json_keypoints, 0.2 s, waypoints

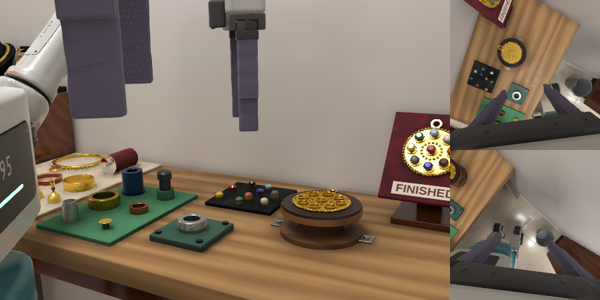R 309 -208 303, 0 0 -100, 0 -100 0, 128. L 417 197 204, 0 -1 -100, 1 -100 1, 100. Base. Camera 357 -511 331, 4 97 -24, 100 -5 -3
{"right": {"points": [309.1, -207.8, 422.5, 309.2, -133.6, 302.7, 309.1, -281.6, 302.4]}, "left": {"points": [416.5, 198.0, 323.5, 417.4, 137.4, 203.8, 415.8, 257.4, 203.2]}, "base": [0.0, 0.0, 0.000]}

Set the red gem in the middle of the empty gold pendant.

{"right": {"points": [309.3, -207.9, 422.5, 309.4, -133.8, 302.6, 309.3, -281.8, 302.5]}, "left": {"points": [428.7, 241.6, 306.5, 429.6, 181.8, 186.4, 427.8, 301.7, 186.6]}, "base": [-0.1, -0.1, 0.000]}
